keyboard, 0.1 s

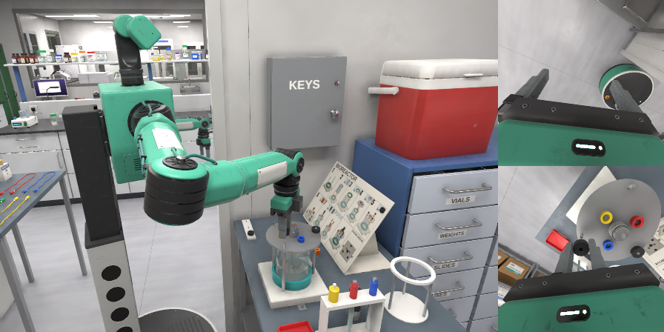R 94 486 772, 0 100 -1, 45 1 89, 27. L -284 605 1827, 0 100 0, 44 0 -90, 110. Base. Camera 736, -1 35 94, 100 2 0

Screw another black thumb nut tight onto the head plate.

R> f2 x26
